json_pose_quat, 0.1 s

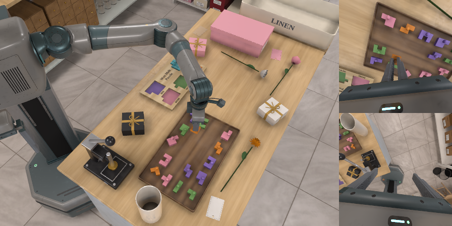R 521 1 402, 0 0 -100, 0 -100 0, 128. L 502 643 83, 0 0 -100, 87 -50 0, 12. Base. Camera 1048 244 1142, -51 25 -82, 45 89 0
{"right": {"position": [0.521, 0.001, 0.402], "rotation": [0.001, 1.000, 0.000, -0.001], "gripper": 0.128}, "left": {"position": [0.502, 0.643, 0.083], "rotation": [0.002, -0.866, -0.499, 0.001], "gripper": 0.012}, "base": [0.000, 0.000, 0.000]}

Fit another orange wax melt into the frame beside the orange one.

{"right": {"position": [0.520, 0.001, 0.402], "rotation": [0.000, 1.000, 0.000, 0.000]}, "left": {"position": [0.460, 0.664, 0.125], "rotation": [0.002, -0.868, -0.496, 0.002], "gripper": 0.007}}
